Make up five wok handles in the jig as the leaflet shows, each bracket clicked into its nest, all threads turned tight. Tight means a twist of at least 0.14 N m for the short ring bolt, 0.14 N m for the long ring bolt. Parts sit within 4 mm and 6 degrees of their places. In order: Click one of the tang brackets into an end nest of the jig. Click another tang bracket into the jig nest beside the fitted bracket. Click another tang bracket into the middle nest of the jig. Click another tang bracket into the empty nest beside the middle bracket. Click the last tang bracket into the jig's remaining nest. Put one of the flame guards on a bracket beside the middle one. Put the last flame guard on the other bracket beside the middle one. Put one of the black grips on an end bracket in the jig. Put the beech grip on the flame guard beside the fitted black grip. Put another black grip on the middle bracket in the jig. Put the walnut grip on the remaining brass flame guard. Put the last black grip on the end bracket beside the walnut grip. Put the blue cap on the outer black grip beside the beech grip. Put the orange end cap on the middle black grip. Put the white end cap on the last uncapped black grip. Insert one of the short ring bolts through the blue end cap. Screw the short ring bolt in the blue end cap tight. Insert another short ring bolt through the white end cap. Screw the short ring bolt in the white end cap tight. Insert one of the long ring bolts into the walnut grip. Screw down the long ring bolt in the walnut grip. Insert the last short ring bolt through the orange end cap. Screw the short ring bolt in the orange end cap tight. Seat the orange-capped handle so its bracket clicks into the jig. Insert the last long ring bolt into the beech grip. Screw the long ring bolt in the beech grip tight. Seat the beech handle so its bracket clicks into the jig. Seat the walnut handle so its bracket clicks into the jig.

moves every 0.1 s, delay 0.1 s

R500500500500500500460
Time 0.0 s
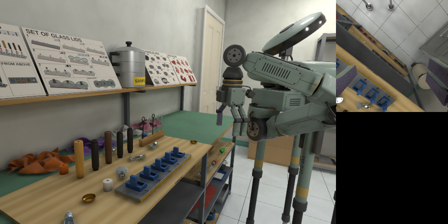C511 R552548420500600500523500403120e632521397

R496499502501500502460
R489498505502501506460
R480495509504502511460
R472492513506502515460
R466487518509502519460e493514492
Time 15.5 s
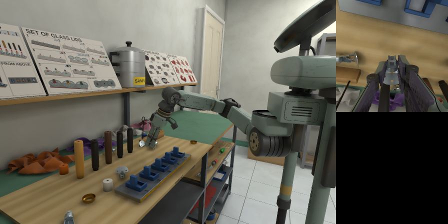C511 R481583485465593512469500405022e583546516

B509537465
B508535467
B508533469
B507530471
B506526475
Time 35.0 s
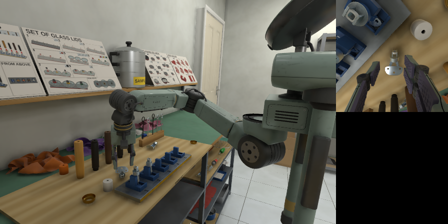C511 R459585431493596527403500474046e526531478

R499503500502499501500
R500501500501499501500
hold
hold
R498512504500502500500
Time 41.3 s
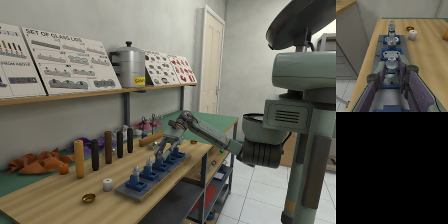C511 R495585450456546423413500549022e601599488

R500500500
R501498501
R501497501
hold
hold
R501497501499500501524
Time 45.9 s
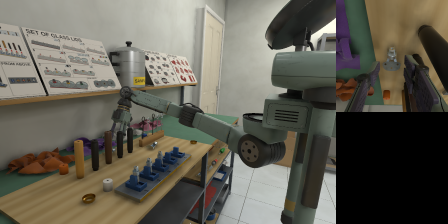C511 R434586498479590462588500452046e527550484

hold
R500501500500500500500
hold
hold
hold
R498512497
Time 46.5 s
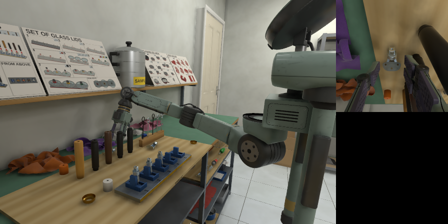C511 R434586498479590462587500451046e528551485

R497523494500501500500
R496525493
R496519493
R498510496
R499503499
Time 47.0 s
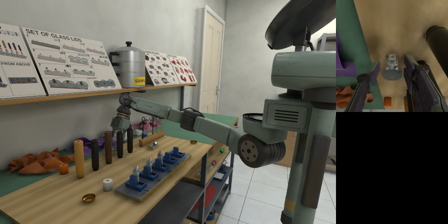C511 R433596495479590462587500451046e529556486

hold
hold
R500500500500500500460
R500500500500500500460
R500500500500500500460
R500500500500500500460
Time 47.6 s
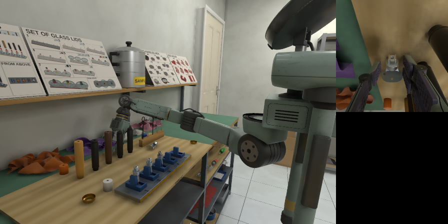C511 R432597495479590462587500451034e529557486

R500500500500500500465
hold
hold
hold
hold
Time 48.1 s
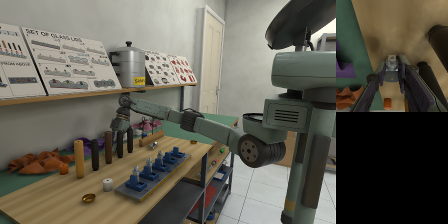C511 R432597495478590462587500451022e529557486

hold
R501492501
R501478501500501500500
R500461503500503500500
R501450506501507499500
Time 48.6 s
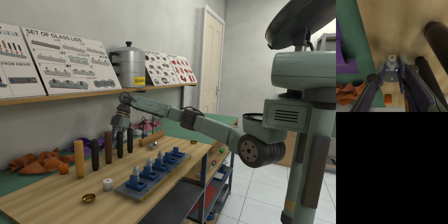C511 R433590495478590462586500450022e529555486

R503445508503508498500
R505444508504507498500
R511447507506498496500
R520456504510484494500
R527467501514473493500
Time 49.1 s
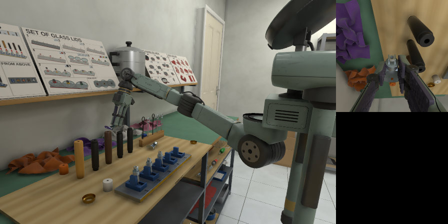C511 R438559499483595472587501451022e523533477

R529480499515468494500
R529488498515465496500
R529493497514463498500
R528496496514464500500e533497521
R527497496514464501500e538498520
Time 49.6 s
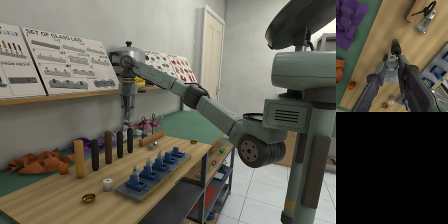C511 R454552498499600497599501514022e535527482

R527496497513464503500e541499520
R527495496512464506500e545503521
R527496495511464508500e549506520
R526498495510464509500e550511518
R525500494509465510500e549519517
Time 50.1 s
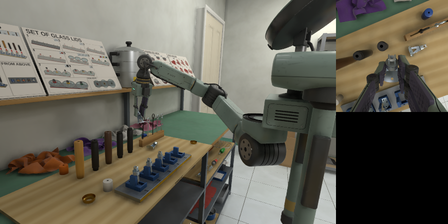C511 R467550495485598515573500568022e555527491

R524502493507465511500
R524504492505466512500
R525507490503466513500
R525510489502466513500
R523512488500467513500
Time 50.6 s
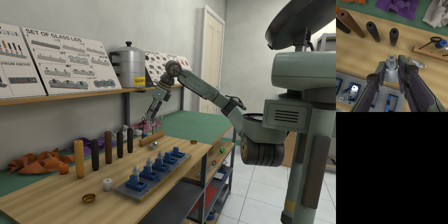C511 R480552490455589508516499599022e581543498

R522514487498468513500
R523517486496468513500
R523519485495469512500
R524521484494469511500
R524521484493469510500
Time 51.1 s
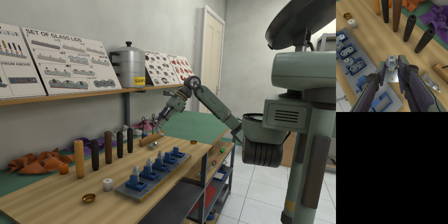C511 R493561483440575473458499591022e596573497

R523522483492469509500
R522521484491471508500
R521520486491473506500e502520492
R516520487492478504500e510506495
R509519490495486502500e508505496
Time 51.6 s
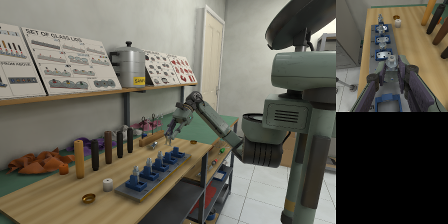C511 R505572474454559434418499557022e597594491

R503515493498493501500e502507497
R500509496e500505498
R499504498
hold
R500501500
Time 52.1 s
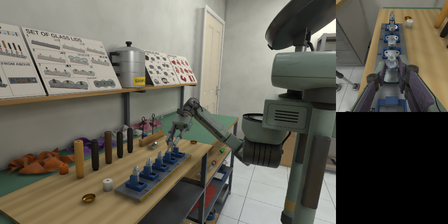C511 R506578471459556428413499549022e599597489

R500501500
hold
hold
hold
R497505495499500500500
R495511491498500499500
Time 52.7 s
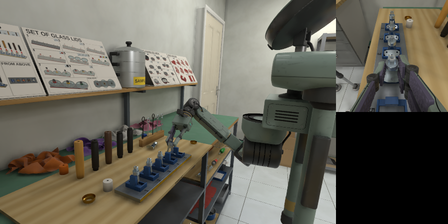C511 R506578471459556428413500549022e599597489

R496514493
R499514498
R500512499501500500500
R499510499502500499500
R499510498503500498500
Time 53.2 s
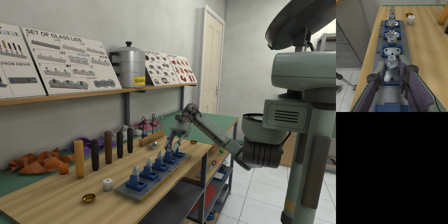C511 R505584468460555427413501549022e599602486

R498511497503500498500
R498511497503499498500
hold
hold
hold
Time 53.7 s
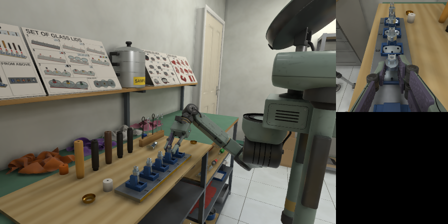C511 R505586468460557428413500549022e599602486

R499506499500500499500
R500502500498500500500
R500500500
R500497501500500500500
hold
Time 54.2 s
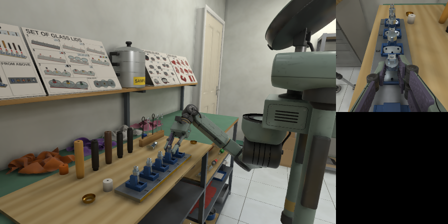C511 R505586468460556427413501549022e599603486

hold
R500497501499500501523
hold
hold
R500500500
